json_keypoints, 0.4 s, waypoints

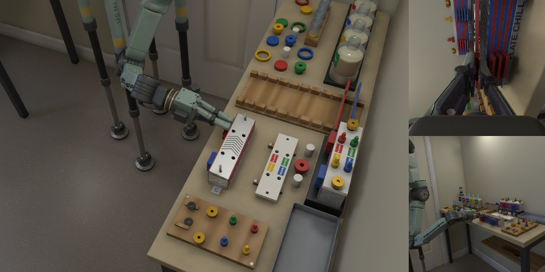R 673 -152 64, 88 44 -16, -14 -7 -99, 4. Base. Camera 1169 -644 889, -48 40 -78, 65 76 -1
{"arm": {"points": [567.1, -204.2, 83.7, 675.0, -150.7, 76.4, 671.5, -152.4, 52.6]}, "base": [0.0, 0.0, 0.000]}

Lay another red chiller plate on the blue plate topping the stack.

{"arm": {"points": [567.2, -204.0, 83.6, 676.2, -150.1, 82.4, 670.2, -153.2, 43.8]}, "base": [0.0, -0.2, 0.000]}
